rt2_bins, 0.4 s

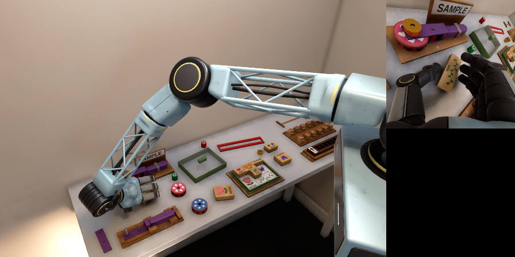R 763 -105 37, -11 -78 -61, -87 -23 44, 43, tips 0 -35 176, 30 31 178, 0 32 178, -30 32 178. Base. Camera 302 582 915, 29 -76 -59, -94 -35 0

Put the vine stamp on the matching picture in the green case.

0 128 128 126 128 128 128 191 128 130 129 128 125 128 128 125 128 128 125 128 128 128 128
